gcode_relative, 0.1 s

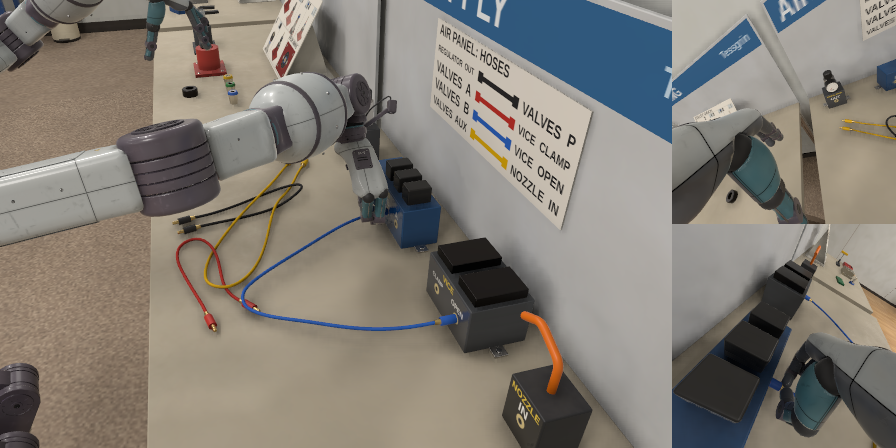R 950 -127 33, 10 16 -98, -17 -97 -17, 0, tips 23 47 133, 27 67 135, 9 55 81. L 678 380 280, 1 0 -100, -97 -25 -1, 119, tips 21 14 152, 30 -130 154, 6 -130 154. Base. Camera 515 -1001 678, 31 76 -56, 92 -38 -1

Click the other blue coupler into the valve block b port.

T1 G91 G1 X-1.0 Y-0.2 Z0.6 A0.0 B0.0 C0.0 S10.9
T1 M100 (thumb) 0.1 -3.9 -0.4
T1 M100 (index) -1.0 3.5 0.5
T1 M100 (middle) 0.0 -2.1 3.7
